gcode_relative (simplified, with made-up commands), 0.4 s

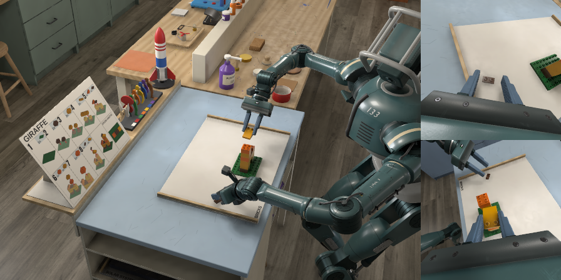R 477 -149 159, 36 58 -73, 85 -53 0, 31. L 610 74 57, 39 -63 -67, -84 -54 1, 48. Base. Camera 785 1240 1221, -9 -78 -62, -99 10 2

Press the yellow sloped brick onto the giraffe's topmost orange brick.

T1 G91 G1 X-0.6 Y12.0 Z0.5 A-0.1 B0.0 C5.8 S0.0
